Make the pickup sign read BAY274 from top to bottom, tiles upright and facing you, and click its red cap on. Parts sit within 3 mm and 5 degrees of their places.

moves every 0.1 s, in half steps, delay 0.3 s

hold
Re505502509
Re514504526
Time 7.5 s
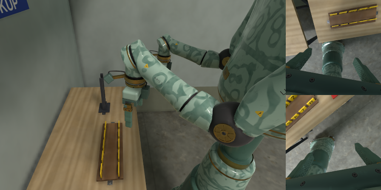C535 R530615445500600500527500596110e592562407 L499599357501600501527499596110e549557307

Re519504534
L502498500
R502498500
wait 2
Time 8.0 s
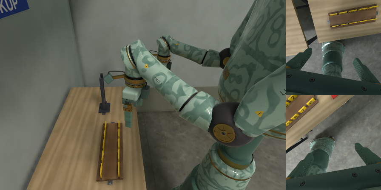C535 R530616445500600501527499596110e594563411 L499599357501600501527499596110e549557307

hold
hold
B501499500
B503496500
B506492500
B508489500
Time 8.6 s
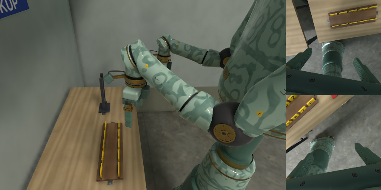C535 R530615445500600500527500596110e595563412 L499599357501600501527499596110e549557307

B511485500
B514482500
B517478500
B519475499
B521472499
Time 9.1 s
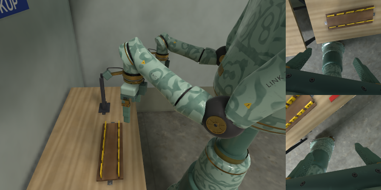C535 R528615452500600500527500596110e593563417 L496599364501600501527499596110e547557313

B523470500
B525467500
B526464500
B528463500
B530461499
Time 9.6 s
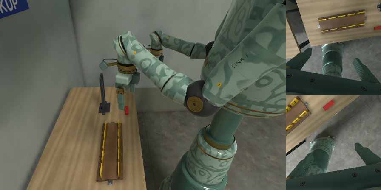C535 R521615469500600500527500596110e587563433 L489599381501600501527499596110e541557329

B530460499
B531459500
B532458500
B532457500
B532457499
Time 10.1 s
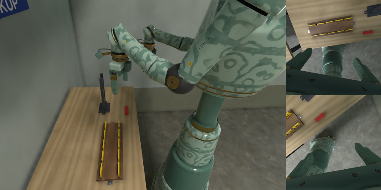C535 R512615493500600500527500596110e578563457 L480599405501600501527499596110e532557352

B532458499
B531459500
B531459500
B530460500
B528462499
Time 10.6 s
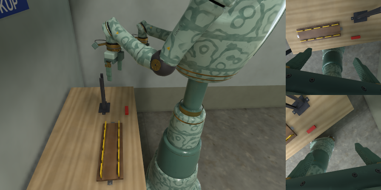C535 R502615520500600500528500596110e567563483 L470599432501600501527499596110e521557379

B527464499
B526466500
B524469500
B521472500
B519474500
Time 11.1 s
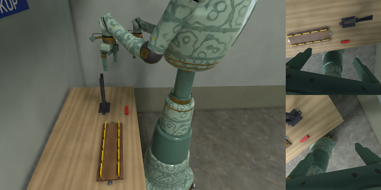C535 R493615544500600500528500596110e558563508 L461599456501600501527499596110e512557403

B517477500
B515481499
B512484499
B509488500
B507491500
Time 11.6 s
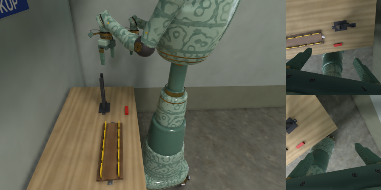C535 R487615560500600500528500596110e552563525 L454599472501600501527499596110e505557421

B504495500
hold
hold
hold
hold
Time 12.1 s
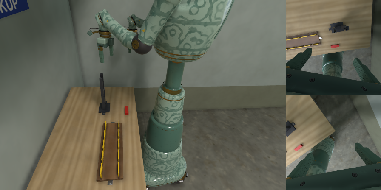C535 R484615566500600500528500596110e549563532 L452599478501600501527499596110e502557428

hold
L505506481500506500460
L512514456500512500460
L518524429500520500460
L524532410500526500463
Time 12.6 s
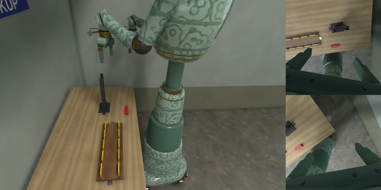C535 R485615566500600500528500596110e549563532 L452599478501600501528499596110e502557428

L526536401500528500500
L526536401500528500500
L526536401500528498500
L526536399500530498500
L524536400500530500500
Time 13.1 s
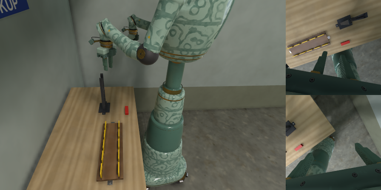C535 R485615565500600500528500596110e549563532 L457606456500600501547499588033e508561409

L524536400500528500500
L526536399498528500500
L526534399498530500500
L526534399500530500500
L526536399500528498500
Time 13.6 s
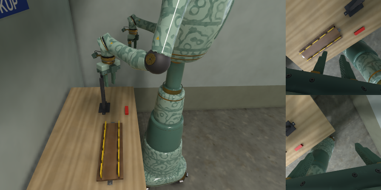C535 R485615565500600500528500596110e549563532 L464616429500600501569499572033e516557383

L526536399500528500500
L524536400500530500500
L525536402500530500500e522460453
L526534401500528500500e521462461
L526534399500528500500e515462464
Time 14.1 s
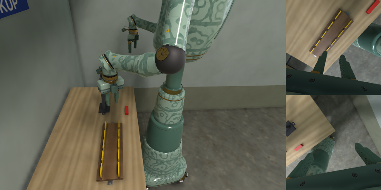C535 R485615565500600500528500596110e549563532 L470626402500600500586500551033e523546363

L526534399500530500500e510466468
L526536401500530500500
L523532408500528500500
L518524427500522500500
L513516450498514500500
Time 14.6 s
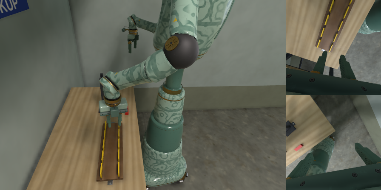C535 R485615565500600500528500596110e549563532 L477636375500600500597499526033e527536352

L509508475
L503502494500502500500
hold
hold
L500500500
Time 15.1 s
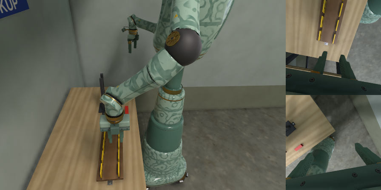C535 R485615565500600500528500596110e549563532 L480641361500600500599500512033e527533349

hold
R500502500 L500502500
R500510500e500510500 L500510502e494506497
R500522500e500524500 L502522502e489514493
R500534500e500536500 L502534500e489524491
R500544500e500542498 L500544498e487534496
R500554500e499544496 L500554500e488544502
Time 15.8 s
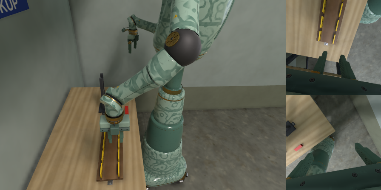C535 R485616565500600500528500596110e549564532 L480642361500600500599500512033e527533349

R500552500e499544496 L500550500e490544501
R500544502e500542500 L500544500e492538497
R502540502e500542500 L500540500e494536497
R502542500e500542500 L500540500e494538497
R502542500e500542500 L500542500e494538499
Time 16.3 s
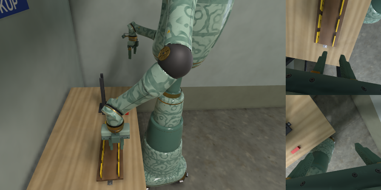C535 R484629565500600500528500596110e548574531 L480654361500600500599500512033e524543349

R500542500e500542500 L500542500e494538499
R500542500e500542500 L502542500e494538499
R500542500e500542500 L500540500e494536497
R500540500e500542500 L500538500e494536497
R500540500e500542500 L500540500e494536497
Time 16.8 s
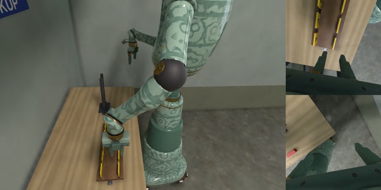C535 R485640566500600500528500596110e549586531 L480666361500600500599500512033e522553348

R500538500e500542500 L500540500e494536497
R500540500e500542500 L500540500e494536497
R502540500e500542502 L502540502e492534497
R502534500e503542504 L500534500e491528493
R500522502e503536506 L500522500e491518491
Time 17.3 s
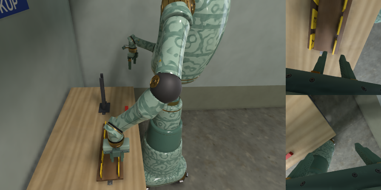C535 R485651565500600500528500596110e548597531 L480677361500600500599500512033e520563348

Re501520504 Le493506493
hold
hold
hold
hold
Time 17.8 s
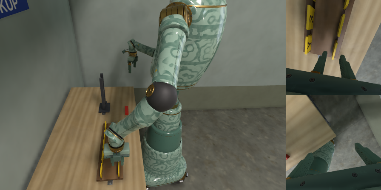C535 R485658566500600500528500596110e549607532 L480684361500600500599500512033e518569346

L502514502
L504526501
L504534501498498500500
L502534502
L502530500
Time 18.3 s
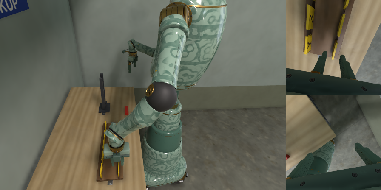C535 R485658566500600500528500596110e549606532 L480685361500600500599500512033e518570347

L502524500
L502514500
hold
hold
L500500500500500500467
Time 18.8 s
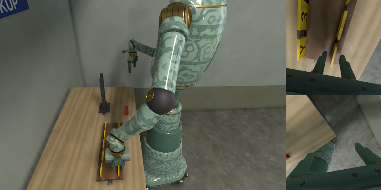C535 R485658566500600500528500596110e549606532 L481693361500600500599500513033e519577352

hold
hold
hold
hold
hold
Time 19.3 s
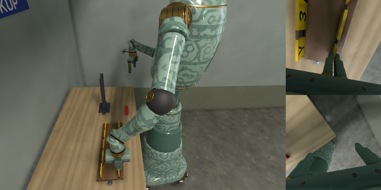C535 R485658566500600500528500596110e549606532 L481694361500600500599500513005e519578352

L500480500
L500458502
L497432510
L493414523
L486408542
R500500500 L480414559
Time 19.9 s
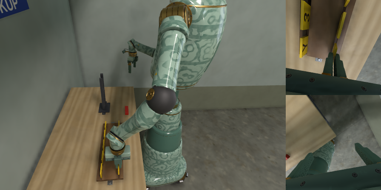C535 R485658566500600500528500596110e549606532 L481688362500600499599500513004e519574349

L474428576
L470438587
L468442591
L468444591500500502500
L466446592
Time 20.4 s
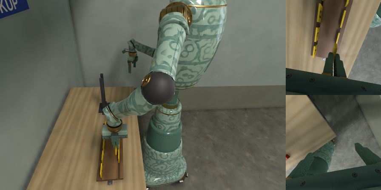C535 R485658566500600500528500596110e549606532 L476666376500600499599500513004e514560342

L466446592
L466444592
L468446591
L468446591
L468446591
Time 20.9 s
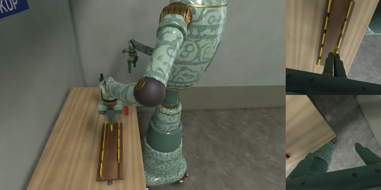C535 R485658565500600500528500596110e549606532 L467651401500600499599501513004e509567347

L468444591
L468446591
L466446590
L466446592
L467450594
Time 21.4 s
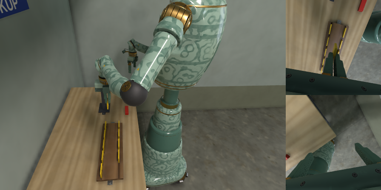C535 R485658565500600500528500596110e549606532 L459636425500600500599500513004e497577361

L467458596502500500500e442504587
L465466598e448502592
L464472600e453498597
L464482602
L464490604
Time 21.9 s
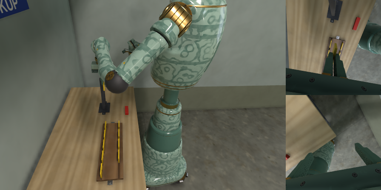C535 R485658566500600500528500596110e549606532 L450624450500600500599500512004e480580382

L464500602
L467506596
L474508576
L483508553
L491506525
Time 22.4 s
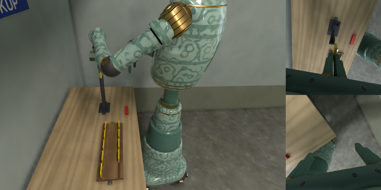C535 R485658566500600500528500596110e549606532 L441621478501600499599499512004e470578410

hold
hold
hold
L500512498502500500500
L502524498
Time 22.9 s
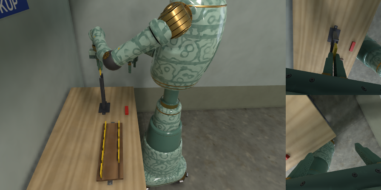C535 R485658566500600500528500596110e549606532 L438622487500600500599500512004e470577423

L502530498
L502530498
L500534500502500500500e515518504
L500542500
L500556500
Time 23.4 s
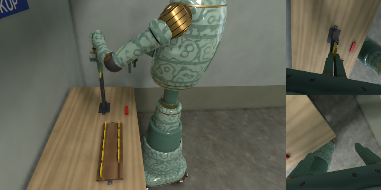C535 R485658566500600500528500596110e549606532 L438627487500600501599500512004e471578423

L500570500
L500576500
L502572500
L500556500
L500540498
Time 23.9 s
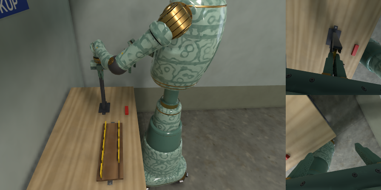C535 R485658566500600500528500596110e549606532 L438642487501600501599499512004e475583424

L502520500
hold
hold
hold
L500500498500500500514
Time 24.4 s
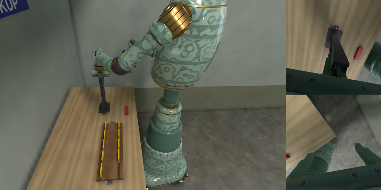C535 R485658566500600500528500596110e549606532 L438654487500600502599499512004e478585427

hold
hold
L500498500
hold
hold
hold
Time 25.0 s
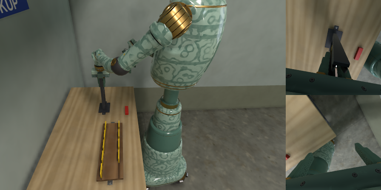C535 R485658566500600500528500596110e549606532 L438654487500600502599500512018e478585427

hold
hold
L502476500500500500514
L502450500
L500420500
L502400498
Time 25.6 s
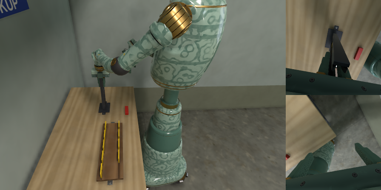C535 R485658566500600500528500596110e549606532 L438654487500600502599500512018e478585427

L508392485
L518400469
L532438439
L546478413
L553512402
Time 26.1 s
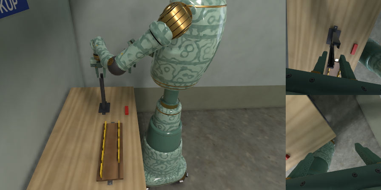C535 R485658566500600500528500596110e549606532 L439632486500600502599500512032e474582421

L553532404
L552550408
L548560412498500498500
L545568417
L543574421
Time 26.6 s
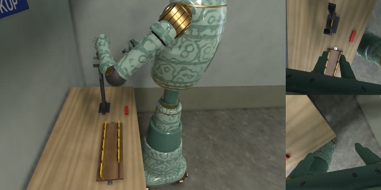C535 R485658565500600500528500596110e549606532 L449627465500600502599500512032e477585398

L542578425
L539580430498500500500e563508449
L537582430
L539582430
L539580430
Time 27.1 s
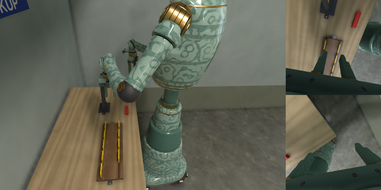C535 R485658565500600500528500596110e549606532 L461646443500600501599500513032e493589378

L537582432
L532588441
L526594452498500500500
L518592469
L510584484
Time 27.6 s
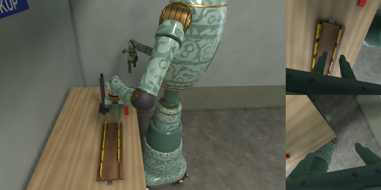C535 R485658565500600500528500596110e549606532 L470668425500600501599500513032e506588367

L503564495
L500542500
L500520500
hold
hold
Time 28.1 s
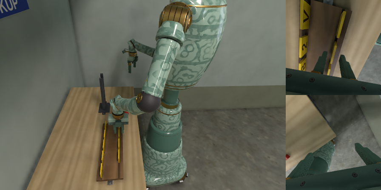C535 R485658566500600500528500596110e549606532 L474691417500600500599500513032e511593371

hold
hold
L500500500500500500467
hold
hold
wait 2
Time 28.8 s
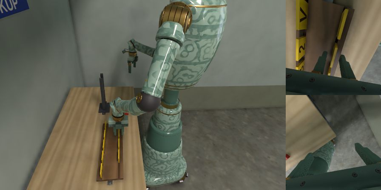C535 R485658566500600500528500596110e549606532 L474694417500600500599500513027e511594373

L500480502
L500456502
L499428504
L494408515
L486400526
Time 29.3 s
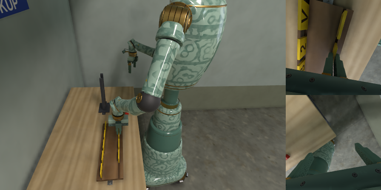C535 R485658566500600500528500596110e549606532 L474691417500600500599500513004e511594372

L479400539
L473404552
L468408559502500498500
L467410563
L465412566
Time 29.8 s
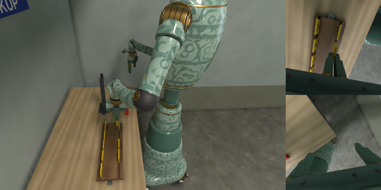C535 R485658566500600500528500596110e549606532 L471667424499600500599501512004e507587365

L465412566
L465414568
L463418570
L462422574
L459432581502500500500e438486575
